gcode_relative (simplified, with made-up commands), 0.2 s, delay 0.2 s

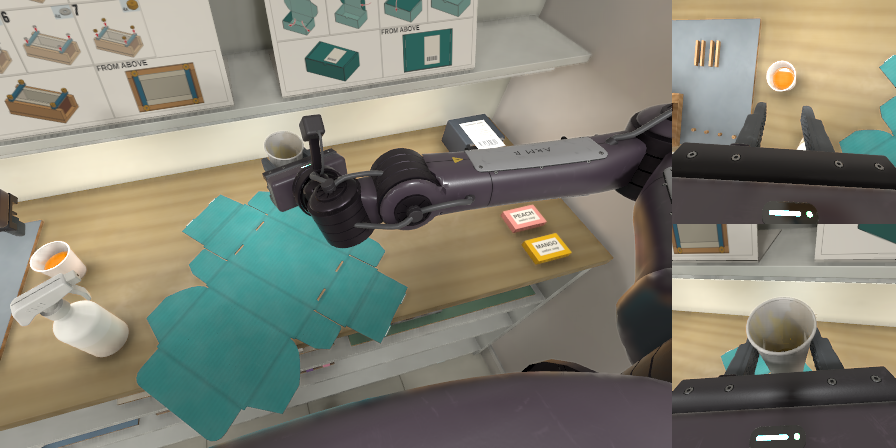R 542 -51 275, 91 20 -36, 21 -98 0, 53. L 531 387 257, 43 24 -87, 2 -97 -26, 39. Base. Head -16 54. Camera 126 -19 654, 56 -16 -81, -28 -96 0

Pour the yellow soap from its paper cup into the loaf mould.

T1 G91 G1 X7.7 Y-39.1 Z-17.2 A0.0 B0.0 C-2.9 S51.8
